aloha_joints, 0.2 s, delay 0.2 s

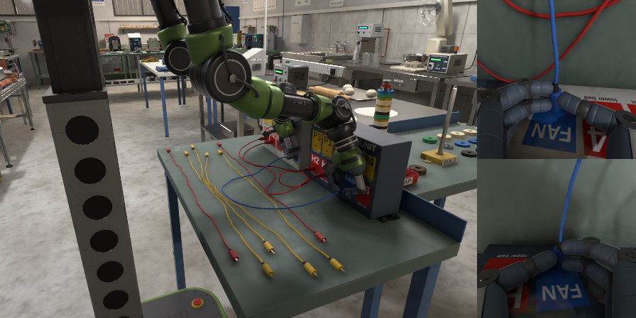R joints -7 6 70 -34 -68 -82, 521 -206 843, 11 17 -98, -23 96 14, 4, tips 0 -8 127, 12 14 129, -12 12 132. L joints -23 10 65 -35 -77 -60, 521 91 843, 19 -16 -97, 13 98 -14, 4, tips 0 9 126, 12 -11 131, -12 -11 131. Torso joints 819. Base. Camera -61 -850 1280, 35 86 -37, 92 -38 -1
[-0.399, 0.172, 1.127, -0.610, -1.337, -1.054, 0.03, 0.000, 0.009, 0.126, 0.012, -0.011, 0.131, -0.012, -0.011, 0.131, -0.114, 0.103, 1.223, -0.587, -1.183, -1.438, 0.03, 0.000, -0.008, 0.127, 0.012, 0.014, 0.129, -0.012, 0.012, 0.132, 0.819, 0.000, 0.000, 0.000]

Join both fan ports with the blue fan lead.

[-0.400, 0.173, 1.126, -0.610, -1.336, -1.056, 0.16, 0.000, 0.021, 0.129, 0.012, -0.020, 0.130, -0.012, -0.019, 0.130, -0.115, 0.101, 1.224, -0.586, -1.179, -1.441, 0.16, 0.000, -0.021, 0.129, 0.012, 0.019, 0.130, -0.012, 0.020, 0.130, 0.820, -0.001, 0.000, 0.000]
